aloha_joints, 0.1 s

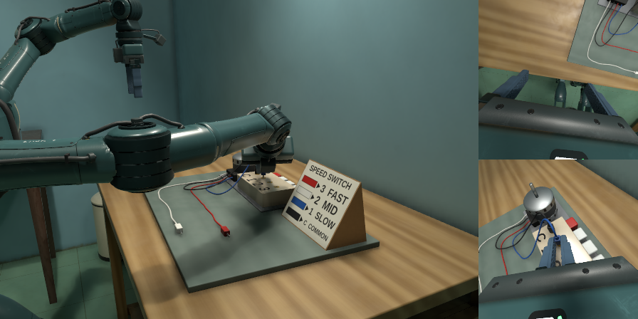R joints 90 20 -91 51 -52 53 -52, 669 -27 81, 26 72 -65, 94 -34 -1, 11. L joints 147 45 -123 94 128 -99 41, 420 254 256, 0 0 -100, 0 -100 0, 110. Torso joints 242. Base. Camera 284 -840 354, 35 90 -27, 93 -38 -3
[2.557, 0.778, -2.139, 1.639, 2.232, -1.728, 0.714, 1.00, 1.578, 0.342, -1.597, 0.885, -0.904, 0.926, -0.902, 0.10, 0.242, 0.000, 0.000, 0.000]

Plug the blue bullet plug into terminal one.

[2.556, 0.777, -2.139, 1.636, 2.232, -1.728, 0.713, 1.00, 1.570, 0.338, -1.599, 0.877, -0.908, 0.924, -0.908, 0.00, 0.242, 0.000, 0.000, 0.000]
